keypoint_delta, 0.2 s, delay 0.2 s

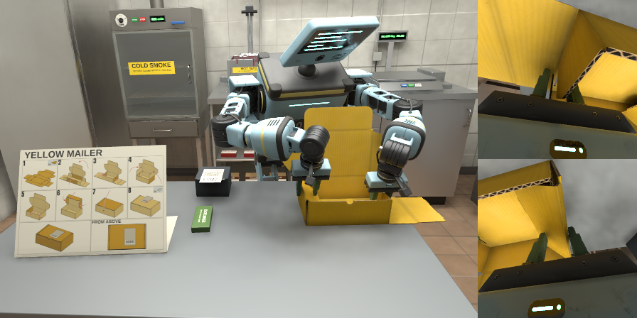R 200 510 974, -1 94 35, -100 0 -1, 42. L 434 563 974, -1 95 30, -100 -1 0, 30. Base. Camera 583, -1 37 93, 100 4 0

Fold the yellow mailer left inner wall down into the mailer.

R500501499495500501504499501 L503495483500490527500491526
